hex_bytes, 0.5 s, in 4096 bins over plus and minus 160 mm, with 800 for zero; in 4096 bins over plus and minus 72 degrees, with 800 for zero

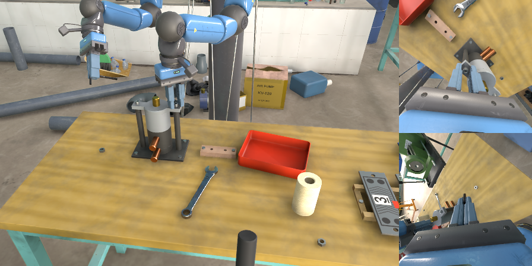R -343 437 940, 5 74 -67, -68 52 52, 5. L -79 478 830, 0 100 0, -90 0 -44, 20. Base. Camera 662, -1 58 81, 100 2 0

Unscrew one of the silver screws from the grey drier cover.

800800800800800800FFF7FB7FA7F97F7807BFFFFF800800800
